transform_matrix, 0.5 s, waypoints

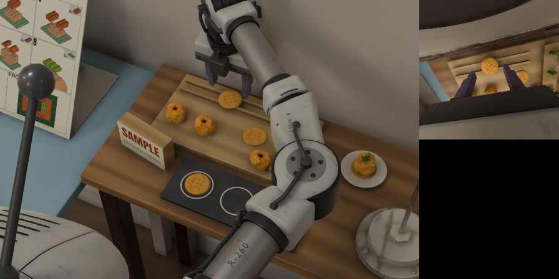R 843 237 847, 9 1 -100, 12 -99 0, 60. Camera 88 -256 1840, 50 36 -79, 56 -83 -3
matrix: 0.989 0.123 0.086 0.843 0.122 -0.992 0.015 0.237 0.087 -0.004 -0.996 0.847; gripper: 0.060

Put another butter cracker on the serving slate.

matrix: 0.989 0.123 0.086 0.843 0.122 -0.992 0.015 0.236 0.088 -0.004 -0.996 0.812; gripper: 0.050
